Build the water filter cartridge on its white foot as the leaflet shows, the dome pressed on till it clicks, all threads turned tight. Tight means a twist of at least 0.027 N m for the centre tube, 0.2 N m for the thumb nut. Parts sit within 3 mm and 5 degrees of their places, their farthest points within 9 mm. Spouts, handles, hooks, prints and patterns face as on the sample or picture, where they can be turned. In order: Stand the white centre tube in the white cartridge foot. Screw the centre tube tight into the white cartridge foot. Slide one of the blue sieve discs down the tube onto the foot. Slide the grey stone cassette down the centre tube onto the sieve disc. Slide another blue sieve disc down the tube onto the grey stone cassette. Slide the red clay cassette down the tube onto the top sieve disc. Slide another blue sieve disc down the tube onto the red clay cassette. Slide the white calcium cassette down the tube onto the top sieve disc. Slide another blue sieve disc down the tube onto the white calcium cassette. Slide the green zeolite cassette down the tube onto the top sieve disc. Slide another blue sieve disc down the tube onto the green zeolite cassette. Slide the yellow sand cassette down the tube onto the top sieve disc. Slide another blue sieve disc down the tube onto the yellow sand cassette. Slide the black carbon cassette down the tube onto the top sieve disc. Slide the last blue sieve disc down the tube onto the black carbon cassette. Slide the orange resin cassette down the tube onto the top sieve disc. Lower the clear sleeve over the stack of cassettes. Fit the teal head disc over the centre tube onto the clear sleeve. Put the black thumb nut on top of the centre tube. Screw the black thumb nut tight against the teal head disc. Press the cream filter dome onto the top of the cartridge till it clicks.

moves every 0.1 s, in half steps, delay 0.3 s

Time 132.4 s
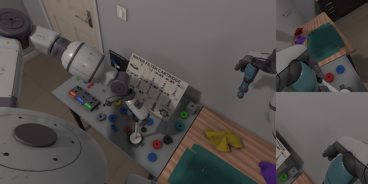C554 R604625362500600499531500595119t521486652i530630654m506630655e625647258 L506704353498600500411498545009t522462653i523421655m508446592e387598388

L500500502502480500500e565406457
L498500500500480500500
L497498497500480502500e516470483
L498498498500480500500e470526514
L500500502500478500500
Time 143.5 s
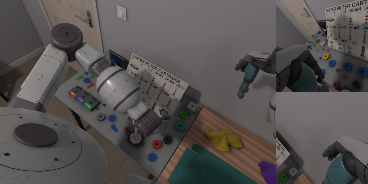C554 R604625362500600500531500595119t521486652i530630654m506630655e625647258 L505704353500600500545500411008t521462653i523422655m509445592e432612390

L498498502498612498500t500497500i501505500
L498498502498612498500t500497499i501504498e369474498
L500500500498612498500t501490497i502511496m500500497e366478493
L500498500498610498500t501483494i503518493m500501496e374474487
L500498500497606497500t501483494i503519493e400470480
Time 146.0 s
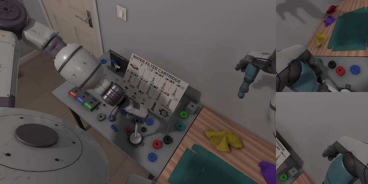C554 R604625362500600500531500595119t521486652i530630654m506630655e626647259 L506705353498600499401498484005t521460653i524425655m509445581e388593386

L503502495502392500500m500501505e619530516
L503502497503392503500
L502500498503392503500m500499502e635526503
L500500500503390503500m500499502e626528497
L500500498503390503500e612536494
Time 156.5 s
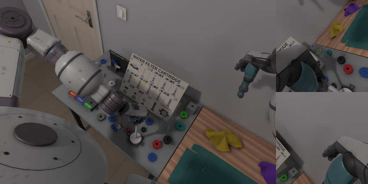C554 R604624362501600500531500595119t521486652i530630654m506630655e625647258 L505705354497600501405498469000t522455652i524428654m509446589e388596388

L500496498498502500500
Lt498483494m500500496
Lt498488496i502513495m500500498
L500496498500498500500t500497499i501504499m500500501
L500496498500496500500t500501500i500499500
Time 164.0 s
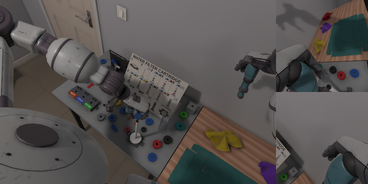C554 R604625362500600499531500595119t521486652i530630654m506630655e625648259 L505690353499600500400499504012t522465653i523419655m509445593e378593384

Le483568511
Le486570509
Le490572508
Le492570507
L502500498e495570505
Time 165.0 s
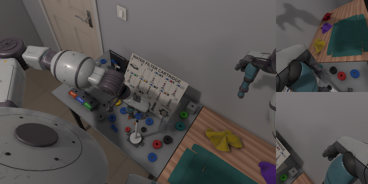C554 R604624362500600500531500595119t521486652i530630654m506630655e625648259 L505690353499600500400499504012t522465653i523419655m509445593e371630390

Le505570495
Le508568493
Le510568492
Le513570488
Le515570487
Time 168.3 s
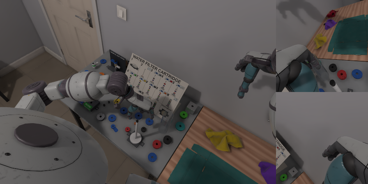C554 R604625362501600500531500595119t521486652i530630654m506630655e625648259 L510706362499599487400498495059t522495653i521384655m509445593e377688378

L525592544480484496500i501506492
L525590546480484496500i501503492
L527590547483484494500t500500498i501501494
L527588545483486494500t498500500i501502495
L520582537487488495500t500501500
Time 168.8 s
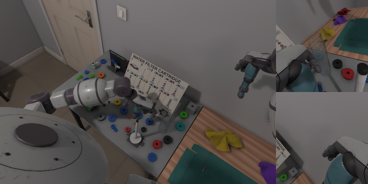C554 R604624362501600500531500595119t521486652i530630654m506630655e625648259 L518732374506594466402499480035t523479639i523402646m509445593e379703369

L515570526491492496500t501500500i500501499
L507550516497494497500t501500500
L503530505
L502512502
L502504500
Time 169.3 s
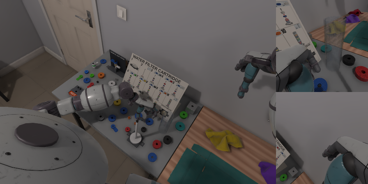C554 R604625362501600500531500595119t521486652i530630654m506630655e625648259 L523751383512589455404499471034t523479638i524404640m509445593e384710364

hold
hold
L507502504
L515506507
L517520508
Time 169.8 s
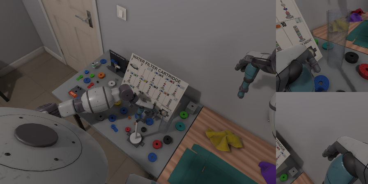C554 R604625362500600500531500595119t521486652i530630654m506630655e625648259 L524756383514588455405499470034t523479638i523405640m509445593e385712363

L515534507
L508538502e510508494
L502530500e501506496
L498520500e499504496
L500514500
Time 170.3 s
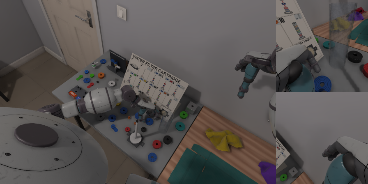C554 R604625362501600499531500595119t521486652i530630654m506630655e625648259 L527761385514588455405499470034t523479638i523405640m509445593e389713362

L500506502
hold
hold
hold
L500508498t500499497i500502497
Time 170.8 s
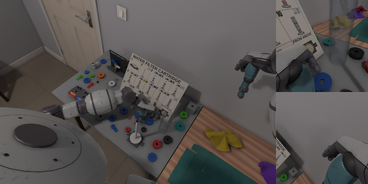C554 R604624362501600500531500595119t521486652i530630654m506630655e625648259 L527764385514588455405499470034t524479638i524405640m509445593e389714362

L501508496t500495495i501505495
hold
L501502496t500496498i501504498
L500500498t500501502i500501501
Lt500499502i500503500m500500496
L500494500
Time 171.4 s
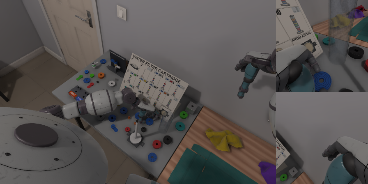C554 R604625362500600500531500595119t521486652i530630654m506630655e625648259 L527765384514588455405499470029t524475634i524408635m509445593e389715361

L500488500t500497500m500500496
L498472500m500500496
L497454497t500497498i500503498m500500496
L493428494500498498500t501496496i501504498m500500496
L488410487502498500500t500497497m500500496
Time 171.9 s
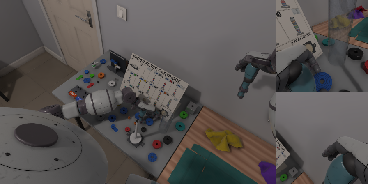C554 R604625362500600500531500595119t521486652i530630654m506630655e625648259 L527763384514588455405499470028t524476636i524409636m509445588e389714362

L483398482502496500500t500496498i500504499m500500496e473464523
L480394477t500499500i500501501m500500509e468462524
L482418482500498500500t500497501i500503501
L490462490t500497501i500503501m500500509
L498492498i501504501
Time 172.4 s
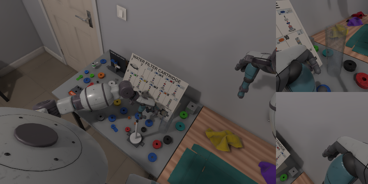C554 R604624362500600500531500595119t521486652i530630654m506630655e625648259 L525742381515589457406500467020t524470632i525414634m509445582e384708365

Lt500497500i501505500
L500500500500500500500t500497500i501505500
Li500505500
Lt499497500i500505500
Lt499497500i500505500
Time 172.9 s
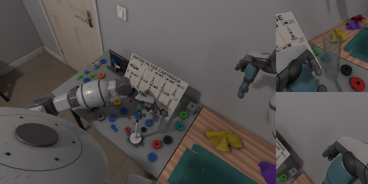C554 R604625362500600500531500595119t521486652i530630654m506630655e625648259 L523734379515589457406500467014t524467633i526419635m509446593e381705368

Lt500497500i501505500
Lt500497500i500505500
Lt500496500i500505500
Lt500496500i500505500
Lt500496500i500505500
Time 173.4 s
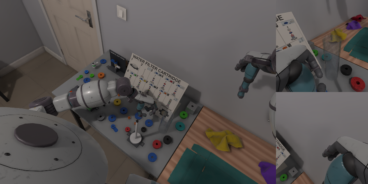C554 R604624362500600500531500595119t521486652i530630654m506630655e625648259 L523734379515589457406500466006t524462633i527427635m509446593e380705367

Lt500495500i500504500
Lt500495500i500503500
L502504502t500500499i499493500
L501514504t500505500i499489500
L501528506500502500500t500509500i498487500
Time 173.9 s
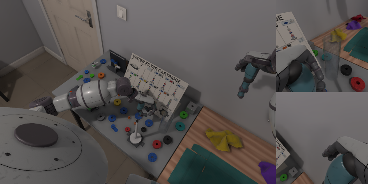C554 R604624362500600500531500595119t521486652i530630654m506630655e625648259 L523734379515589457406500466000t524456634i528434636m509446593e380705367

L503550513498502500500t500511501i498488500
L504570517498504500500t500511500i498489499
L504580519498504500500t500511500i499489500
L505572515498502500500t500511502i498489502
L500552508t499510505i498491505
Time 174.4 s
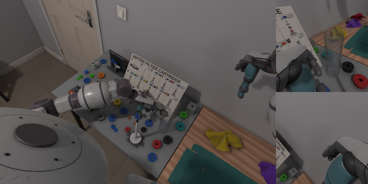C554 R604624362501600500531500595119t521486652i530630654m506630655e625648259 L523742381515589457405500468012t524465634i526419636m509446593e381707366

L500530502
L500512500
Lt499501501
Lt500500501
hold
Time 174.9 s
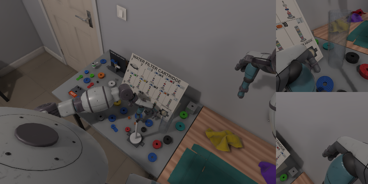C554 R604624362501600500531500595119t521486652i530630654m506630655e625648259 L524755384514588455405500469033t523479638i523405640m509446593e384712363

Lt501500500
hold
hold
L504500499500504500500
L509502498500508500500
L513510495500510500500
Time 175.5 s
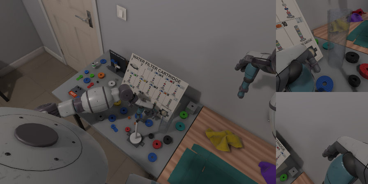C554 R604625362500600500531500595119t521486652i530630654m506630655e625648259 L524756384514588455405500469034t523480639i523405640m509446593e384712363

L516522493500512500500
L511528494500510500500
L504530499
L500526500
L500518500
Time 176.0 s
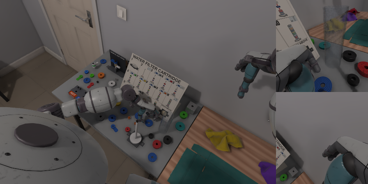C554 R604625362501600499531500595119t521486652i530630654m506630655e625648259 L526759382511588454403500477034t524480639i523405640m509446593e388712363

L500508500
L500504500
hold
hold
L500504498t500499498i500501498
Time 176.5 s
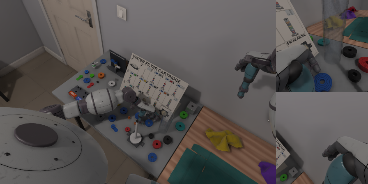C554 R604624362501600500531500595119t521486652i530630654m506630655e625648259 L527764382510588454402500478034t524480639i523405640m509446593e390714362

L501508496t500495494i501504495
Li501505496e498498502
L500504498t500496496i501504497
L500502500t501497499i501504499
L500502498t500502503i500499500
L500492500t500500503i500501500m500500498
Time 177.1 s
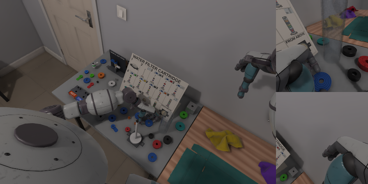C554 R604625362500600500531500595119t521486652i530630654m506630655e625648259 L527765382510588454402500478029t524476634i524408636m509446593e390714362

L500480500m500501496
L498462500t500496498i500504499
L498444500t501496497m500500496
L497420497t500501498i500501500m500499504
L493402494t500500499i500503500
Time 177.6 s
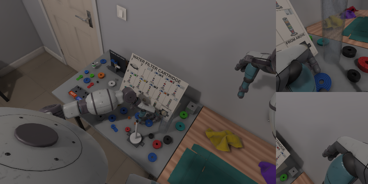C554 R604625362500600500531500595119t521486652i530630654m506630655e625648259 L527763382510588454402500478027t524475636i525410635m509446591e390714362

L490396490500498500500t500497500i501505500e480462526
L492434492
L497476497t500496500i500505500
Lt500496500i500504500
Li500504500
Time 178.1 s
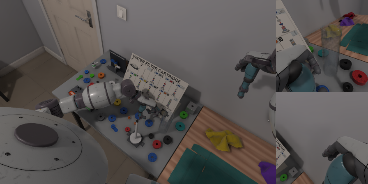C554 R604625362500600500531500595119t521486652i530630654m506630655e625648259 L525742380511589455403500477022t524473633i525414635m509445593e386707367

Lt500497500i501504500
Lt500497500i501504501
Lt500496500i501504501
Lt500496500i500505500
L500500500t500496500i500505500
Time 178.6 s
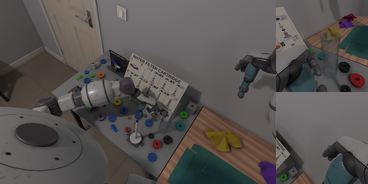C554 R604625362500600500531500595119t521486652i530630654m506630655e625648259 L525739380511588455403500477013t524467633i526421635m509445593e386705368

Lt500497500i500505500
Lt500496500i501505500
Lt500496500i501505500
Lt500496500i501505500
Lt500495500i500504500
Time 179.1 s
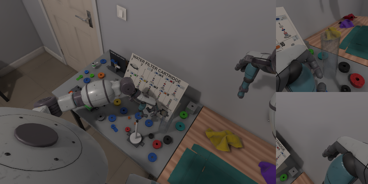C554 R604625362500600500531500595119t521486652i530630654m506630655e625648259 L525739380511588455403500477004t524461633i527428636m509445593e386705368

Lt500499500i499494500
L498508502t500503500i499489500
L496518501t500508500i499487500
L493536503t500511501i499488499
L490552506500502500500t500512501i498489499
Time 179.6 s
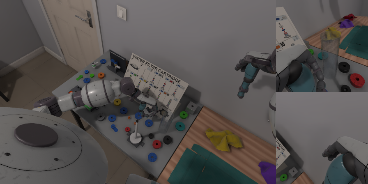C554 R604624362500600500531500595119t521486652i530630654m506630655e625648259 L525739380511588455403500477000t524456634i528433636m509445593e386705368

L490560506t500512501i498489500
L493558503t500511502i498489502
L498542502t499509504i498491505
L500528500
L500512500
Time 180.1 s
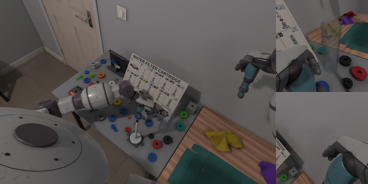C554 R604625362500600500531500595119t521486652i530630654m506630655e625648259 L523749381510588454403500478020t524470634i525414635m509445593e385709365

Lt499501501
hold
hold
L508502502t501500500
L518506504
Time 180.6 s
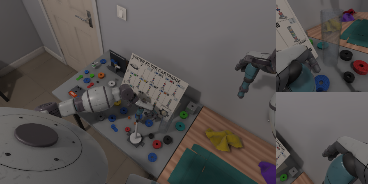C554 R604624362500600500531500595119t521486652i530630654m506630655e625648259 L523756381510588454402500478034t523479638i523405640m509445593e385711363

L520516504
L518528504
L510532502
L504526501
L500518502
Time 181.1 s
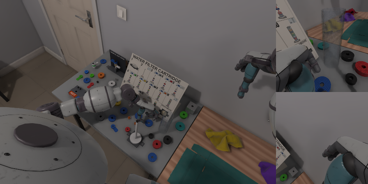C554 R604624362501600500531500595119t521486652i530630654m506630655e625648259 L525757382510588454402500478034t524479639i523405640m509445593e388712364

L500514500
hold
hold
hold
hold
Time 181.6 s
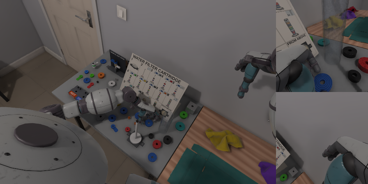C554 R604624362501600500531500595119t521486652i530630654m506630655e625648259 L527763382510588454403500478034t524479639i523405640m509445593e390714362

L498504498t500497494i501503495
L500508498t500495494i501505495
L501508496
L500504498t500497499i501504499
Lt500498500i500505500
L500502500t500501503i500501500m500500499
